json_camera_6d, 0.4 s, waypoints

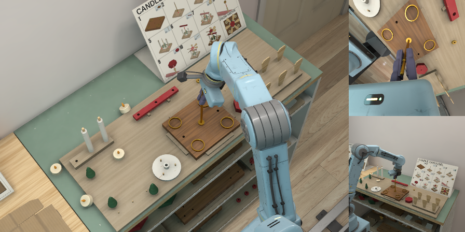R 84 -55 1481, -30 58 76, -28 -81 52, 6. Base. Camera 1400, -5 -54 -84
{"arm": {"position": [0.084, -0.055, 1.481], "rotation": [-0.914, 0.056, -0.401, -0.277, -0.810, 0.517], "gripper": 0.006}, "base": [0.000, 0.000, 0.000]}

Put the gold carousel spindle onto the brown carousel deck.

{"arm": {"position": [0.081, -0.053, 1.483], "rotation": [-0.916, 0.055, -0.397, -0.276, -0.804, 0.526], "gripper": 0.000}, "base": [0.000, 0.000, 0.000]}
